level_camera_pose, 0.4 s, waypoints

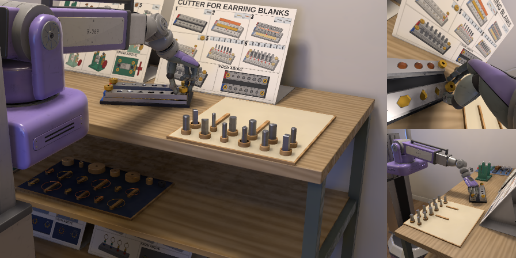R -26 572 1775, 2 100 0, 77 -2 64, 30, tips 15 25 122, 24 70 123, 6 70 123, -8 31 77, -18 32 69. Base. Camera 626, 0 37 93, 100 -1 0
R494643694502600500577498564030t500500500i500500500m500500500r500500500l500500500 B500500500

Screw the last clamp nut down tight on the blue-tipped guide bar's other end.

R494643694500600503508497600031i500499500r500500501l500501501
